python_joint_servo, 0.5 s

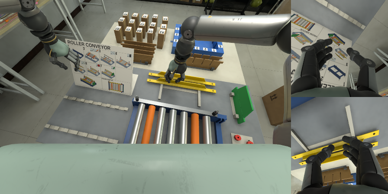R joints 99 30 -112 92 -71 6 88, 562 -168 128, 1 1 -100, 44 90 1, 21, tips 0 -23 145, 23 16 147, 0 16 147, -23 16 147. L joints 123 48 -133 87 -74 21 45, 568 402 229, 0 1 -100, -18 98 1, 38, tips 0 29 145, 23 -27 147, 0 -27 147, -23 -27 146. Torso joints 749. Base. Head 0 60. Camera 123 1 678, 50 0 -87, 0 -100 0
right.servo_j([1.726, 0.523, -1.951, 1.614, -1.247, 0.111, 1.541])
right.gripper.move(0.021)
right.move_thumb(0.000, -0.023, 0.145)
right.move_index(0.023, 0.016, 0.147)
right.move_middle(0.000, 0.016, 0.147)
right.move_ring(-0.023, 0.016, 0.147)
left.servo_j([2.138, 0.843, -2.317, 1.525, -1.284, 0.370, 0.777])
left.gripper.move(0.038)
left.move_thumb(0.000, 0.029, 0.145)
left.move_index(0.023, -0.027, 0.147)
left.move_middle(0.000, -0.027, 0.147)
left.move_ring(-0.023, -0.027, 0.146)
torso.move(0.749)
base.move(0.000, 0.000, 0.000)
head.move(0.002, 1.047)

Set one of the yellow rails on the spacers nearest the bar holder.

right.servo_j([1.683, 0.567, -1.959, 1.469, -1.253, 0.115, 2.266])
right.gripper.move(0.013)
right.move_thumb(0.000, -0.016, 0.143)
right.move_index(0.023, 0.013, 0.146)
right.move_middle(0.000, 0.013, 0.145)
right.move_ring(-0.023, 0.013, 0.145)
left.servo_j([2.138, 0.844, -2.317, 1.525, -1.283, 0.369, 0.777])
left.move_thumb(0.000, 0.028, 0.145)
